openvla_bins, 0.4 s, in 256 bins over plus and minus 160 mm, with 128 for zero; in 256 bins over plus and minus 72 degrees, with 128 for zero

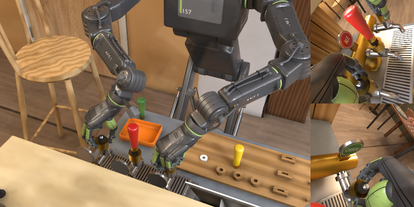R -159 112 1150, 2 76 65, -97 18 -19, 31, tips 16 24 124, 24 69 125, 7 70 125, -10 40 64, -22 39 58. L 41 168 1079, 2 75 66, 96 -19 19, 30, tips 15 -24 124, 24 -68 125, 6 -69 125, -10 -40 64, -21 -40 58. Base. Camera 985, -2 -76 -65

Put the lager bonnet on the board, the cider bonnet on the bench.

128 128 128 127 86 92 40 129 136 124 127 123 127 127 124 126 128 128 125 128 128 127 128 128 129 127 86 92 38 128 126 127 128 130 127 128 131 127 128 128 124 128 128 126 128 128 128
